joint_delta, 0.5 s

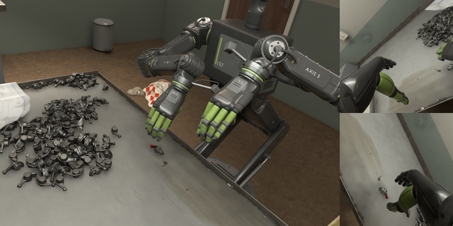R joints 69 0 -66 93 32 -97 42, 493 95 87, 9 -18 -98, 88 47 -1, 67, tips 15 5 124, 21 88 126, 4 88 125, -13 89 122, -27 87 109. L joints 101 64 -77 109 76 -84 44, 499 294 224, 0 0 -100, -100 0 0, 96, tips 15 12 123, 21 -106 124, 4 -106 125, -13 -107 122, -28 -104 102. Torso joints 274. Camera 1023 650 609, -60 -61 -51, -76 63 14

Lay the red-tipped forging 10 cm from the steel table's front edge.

R574528488541584472540501t500500500i500500500m500500500r500500500l499503499 L499500500500500501500500
